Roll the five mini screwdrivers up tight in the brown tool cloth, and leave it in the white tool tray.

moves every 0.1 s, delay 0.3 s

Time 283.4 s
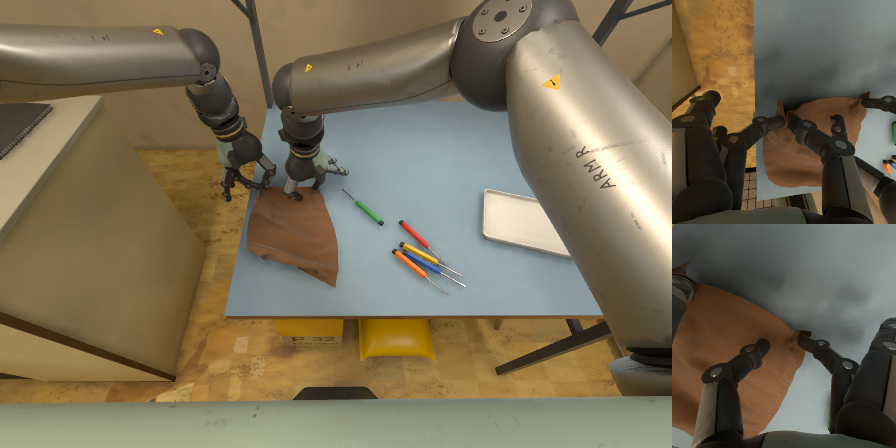C555 R483640373495599514576495565032t500475645i523602630m500524647r477602629e539535320 L455636373518598495598482503000t500511643i523423645m500494642r477422645e407535315

hold
R501502500500500500500
R501502500500500501500
R501502500499500501500
hold
R501502499
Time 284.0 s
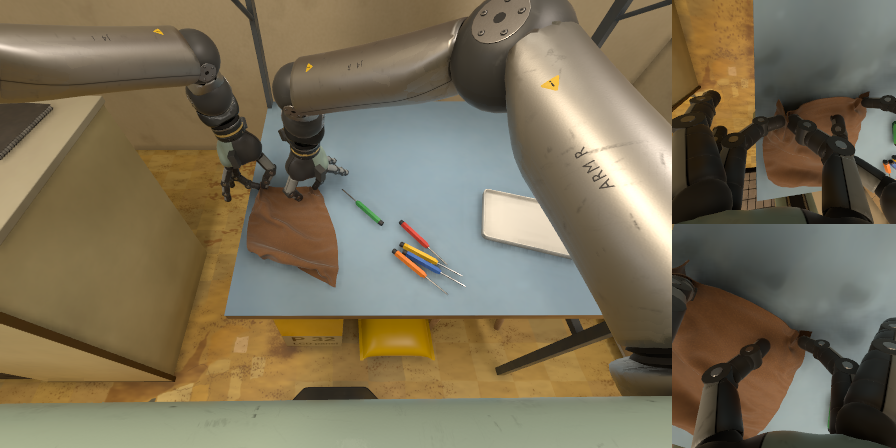C555 R483640373494599513576496565031t500475645i523602630m500524647r477602629e539535320 L455636373518598495598482503000t500511643i523423645m500494642r477422645e407535315

R501502499501500500500
hold
Rt500499501
hold
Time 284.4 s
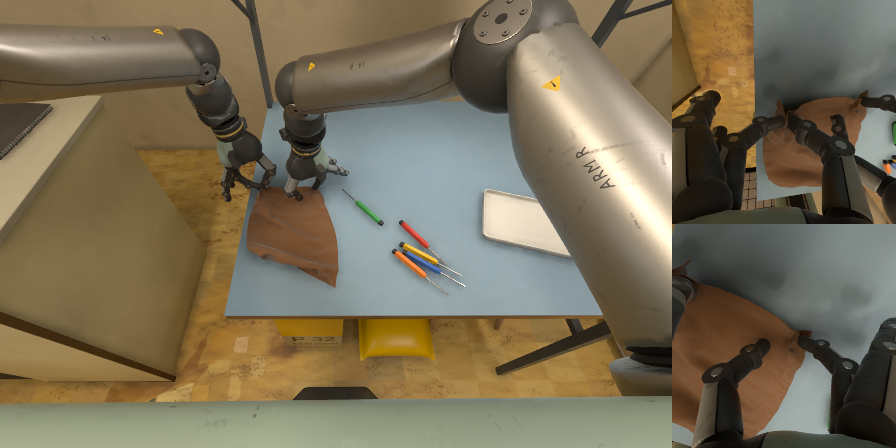C555 R483640373493599512576497565031t500475645i523602630m500524647r477602629e540535320 L455636373518598495598482503000t500511643i523423645m500494642r477422645e407535315

hold
Rt500501501m500498500
R500502499t500505500m500495500
R500502498m500494500
R499503498t500506500m500494500
R499502498t500506500m500494500
R499502498m500494500
